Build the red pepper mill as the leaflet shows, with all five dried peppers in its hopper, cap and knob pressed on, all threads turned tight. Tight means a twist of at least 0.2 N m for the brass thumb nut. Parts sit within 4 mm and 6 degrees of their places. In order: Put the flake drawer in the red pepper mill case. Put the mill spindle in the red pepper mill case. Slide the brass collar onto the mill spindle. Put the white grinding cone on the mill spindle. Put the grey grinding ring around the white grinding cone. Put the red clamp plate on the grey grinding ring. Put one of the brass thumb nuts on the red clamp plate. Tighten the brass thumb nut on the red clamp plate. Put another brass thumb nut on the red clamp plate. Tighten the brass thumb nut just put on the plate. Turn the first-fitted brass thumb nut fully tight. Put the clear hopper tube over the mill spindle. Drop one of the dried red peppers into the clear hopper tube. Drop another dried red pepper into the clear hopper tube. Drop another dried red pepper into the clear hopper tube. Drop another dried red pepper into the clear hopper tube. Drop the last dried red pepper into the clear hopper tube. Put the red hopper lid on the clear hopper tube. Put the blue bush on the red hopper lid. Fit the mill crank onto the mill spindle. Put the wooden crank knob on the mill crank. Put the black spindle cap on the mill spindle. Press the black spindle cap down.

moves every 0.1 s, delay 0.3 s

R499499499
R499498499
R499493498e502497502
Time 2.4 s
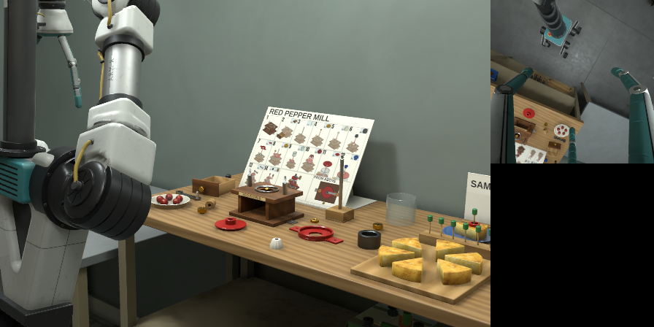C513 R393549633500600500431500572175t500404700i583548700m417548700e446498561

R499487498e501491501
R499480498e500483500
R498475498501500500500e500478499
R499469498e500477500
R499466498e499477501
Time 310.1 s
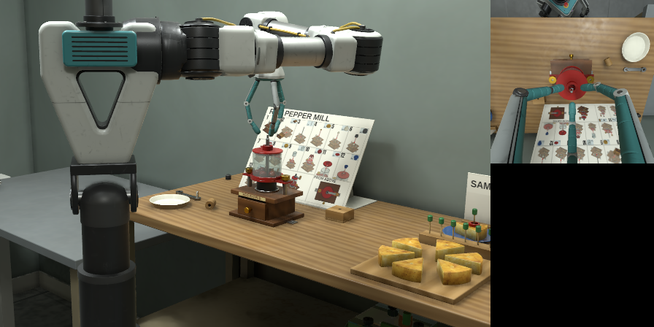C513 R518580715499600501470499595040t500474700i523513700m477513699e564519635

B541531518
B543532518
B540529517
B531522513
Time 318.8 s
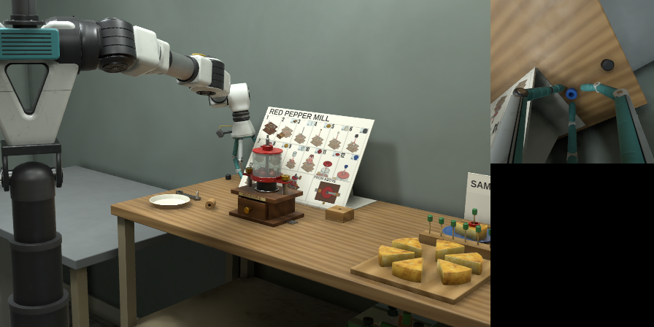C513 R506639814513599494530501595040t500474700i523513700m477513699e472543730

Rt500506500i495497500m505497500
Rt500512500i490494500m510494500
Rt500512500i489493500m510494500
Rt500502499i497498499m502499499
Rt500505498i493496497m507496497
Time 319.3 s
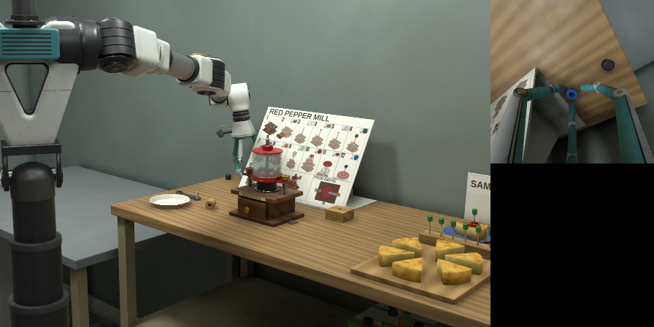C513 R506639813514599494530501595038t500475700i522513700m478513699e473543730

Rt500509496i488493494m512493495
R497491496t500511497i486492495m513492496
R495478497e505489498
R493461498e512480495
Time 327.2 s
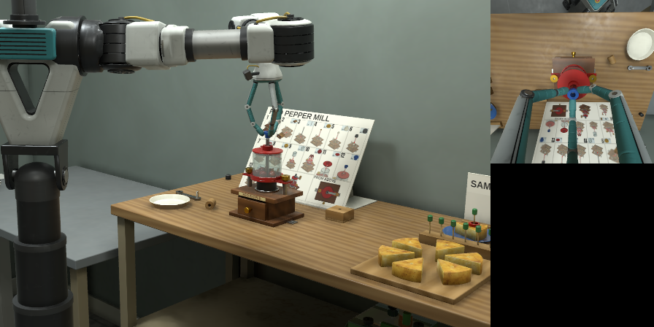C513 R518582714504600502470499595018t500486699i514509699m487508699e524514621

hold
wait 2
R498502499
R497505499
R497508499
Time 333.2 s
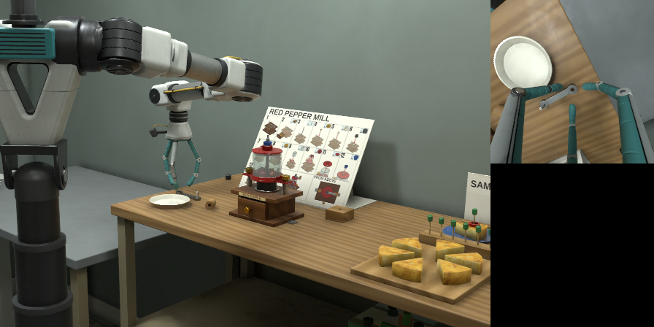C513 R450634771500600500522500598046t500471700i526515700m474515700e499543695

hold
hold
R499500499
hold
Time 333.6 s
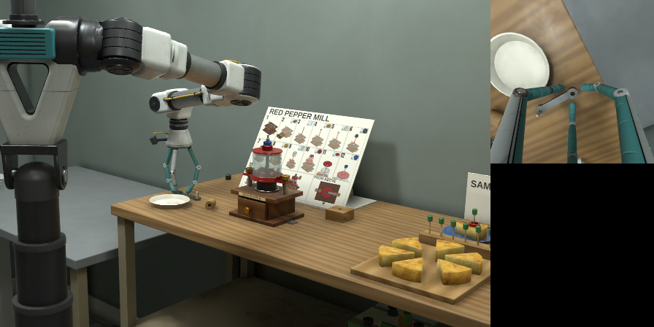C513 R450640771500600500522500598039t500474700i523513699m477513700e498546695

hold
Rt500506500i496497500m505497500
Rt500512500i491494500m510494500
Rt500513500i490494500m511494500
Rt500506500i491495500m505497500
Ri499500500
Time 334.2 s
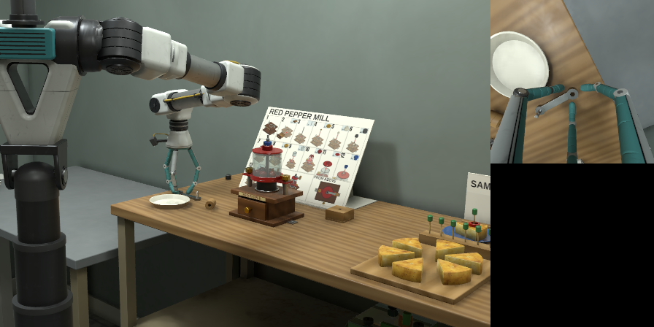C513 R450640771500600500522500598038t500475700i522513699m478513700e498546695

Rt500507497i493496497m508496497
Rt500512495i487492494m515492494
Rt500515494i482489492m519490492
Rt500514495m518490493
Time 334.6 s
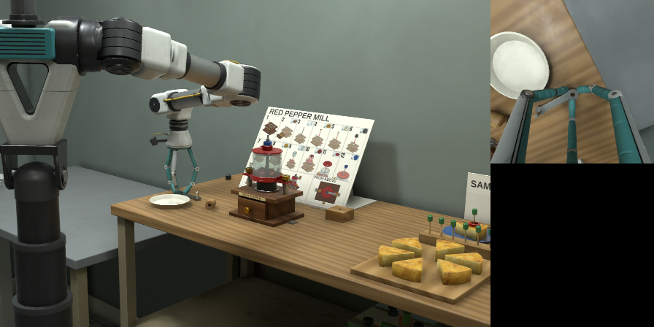C513 R450640771500600500522500598021t500484700i515509700m485508700e498546695

Ri483489493
hold
hold
R499486499
R499472499e506488498
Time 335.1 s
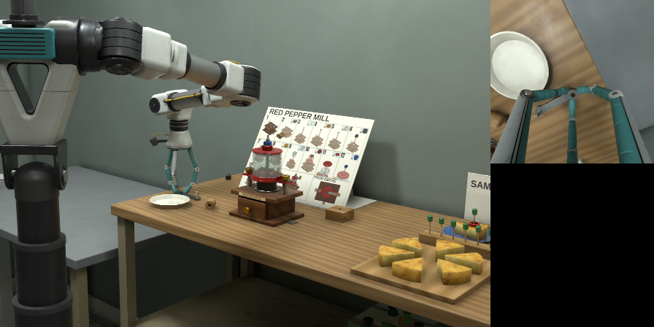C513 R450640771500600500522500598018t500486699i514509699m486508699e498546695

R500453498e510479497
R502442493e513475494
R505437485e518473487
R510438477
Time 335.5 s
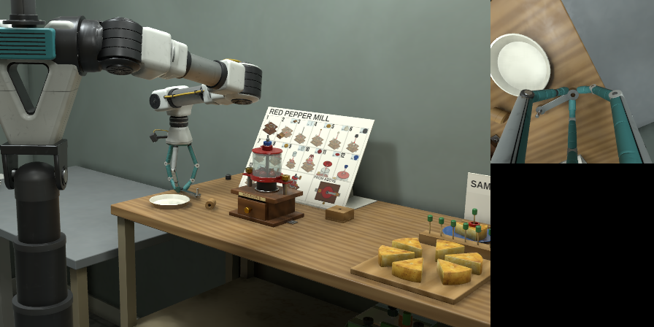C513 R450636771500600500522500598018t500486699i514509699m486508699e498545695

R515444466
R519452457
R524460450
R529465447
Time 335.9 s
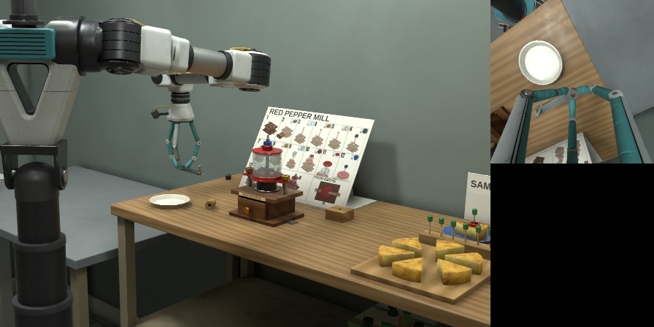C513 R452616766500600501522499598018t500486699i514509699m486508699e504536692

R533468448
R536469450
R539470453
R542470455
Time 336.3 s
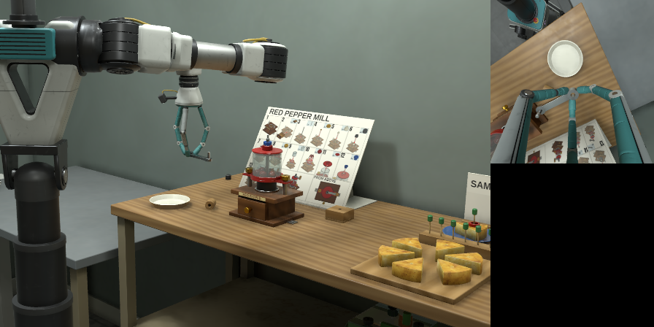C513 R461603750500600501522499598018t500486699i514509699m486508699e514529678

R545470458
R547469461
R549469464
R551469468
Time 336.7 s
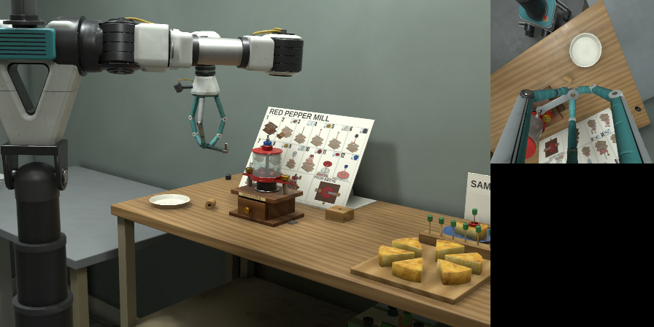C513 R474593735500600501522499598018t500486699i514509699m486508699e522523659

R554470471
R556471474499499500500
R557471478e500497465
R556475481e498497472
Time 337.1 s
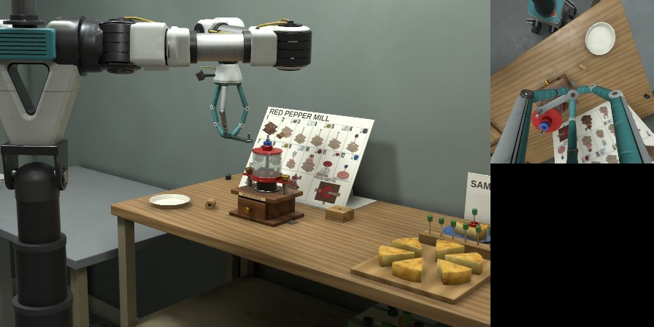C513 R492583724500600501522499598018t500486699i514509699m486508699e525517640

R547487486e499500479
R535501490
R520509494t500512496m518490493
R509510497
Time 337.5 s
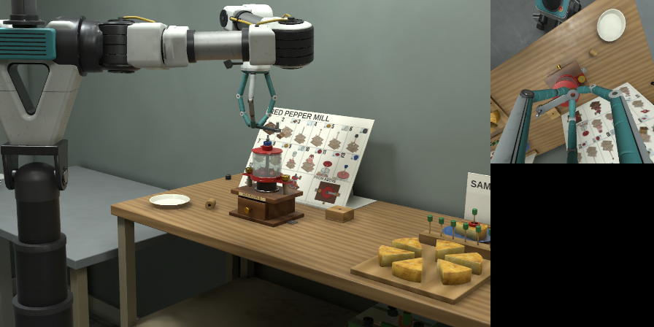C513 R511575717499600500521500598018t500486699i514509699m486508699e525515627

R502507499
R499504499
hold
hold
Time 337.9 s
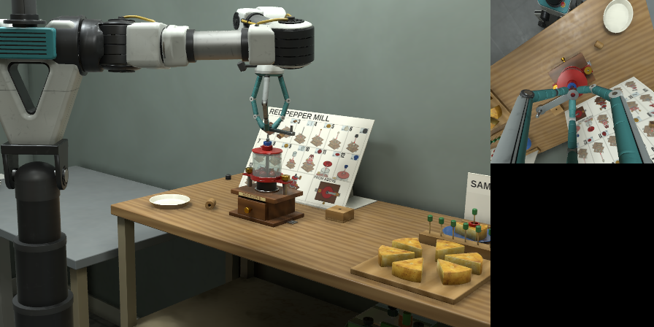C513 R518578715499600500521500598018t500486699i514509699m487508699e524515624

hold
hold
R498499498500500498500
R497500497499500497500
R497501497
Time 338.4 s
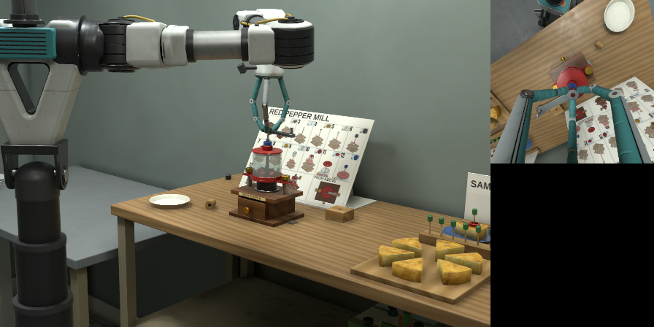C513 R518579715500600500521500598018t500486699i514509699m487508699e524515623

R497503498499500498500
R498505499
R498506499
hold
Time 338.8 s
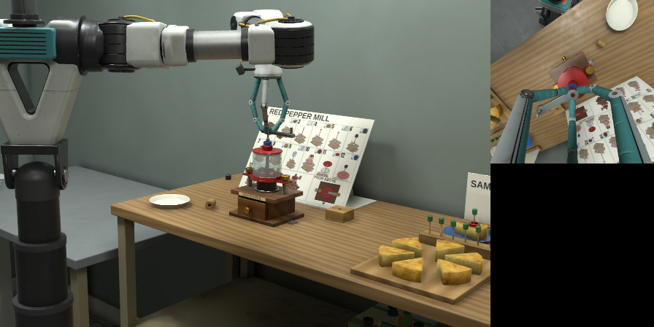C513 R518579714502600499521501598018t500486699i514509699m487508699e524515624

hold
hold
hold
R499501499
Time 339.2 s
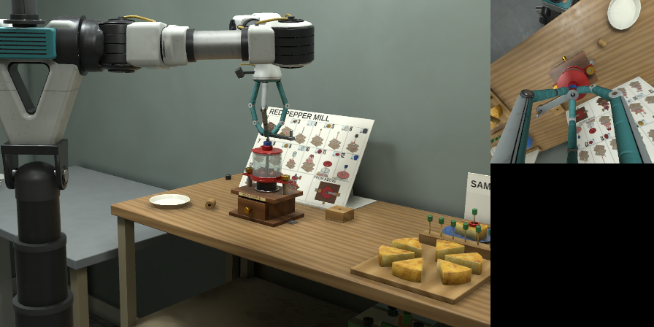C513 R518581714503600499521501598018t500486699i514509699m487508699e524515624

R499504499
R499506499
R499505499
R498503499
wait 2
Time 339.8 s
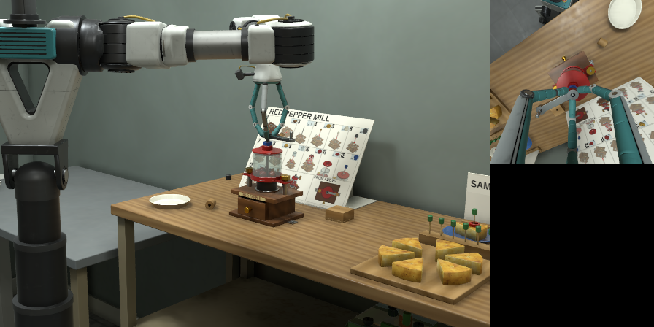C513 R518583714502600498521501598018t500486699i514509699m487508699e524515624

hold
R499501499t500515495i479486490m522488490
R499504499t500524491i467480483m533481483
R499506499t500528489i464478481m537479480
